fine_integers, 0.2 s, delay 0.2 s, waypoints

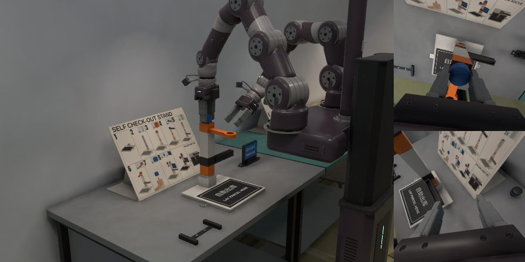R 475 -112 226, 30 68 -67, 92 -40 0, 67. L 432 113 292, 1 0 -100, 7 -100 0, 38. Base. Camera -547 1308 676, 63 -73 -27, -76 -65 -1
47494,-11150,22564,-21116,-13806,-9371,6663,43159,11289,29159,31358,1138,170,3848,0,0,0

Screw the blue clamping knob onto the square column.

47565,-11048,22598,-20988,-13950,-9274,6663,43113,11406,28816,31437,1078,59,0,0,1,-1
